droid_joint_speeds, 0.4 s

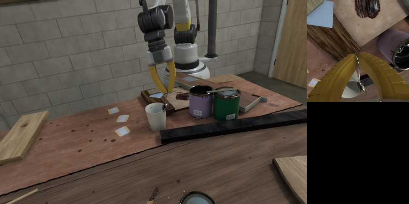R joints 23 28 124 11 84 -15, 591 -193 87, 18 12 -98, 15 98 15, 0. Torso joints 7. Camera 1203 -249 380, -88 -1 -47, 6 99 -12

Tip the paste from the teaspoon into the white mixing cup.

[0.29, 0.22, 0.03, 0.67, 0.34, -0.16, 1.00, 0.000]
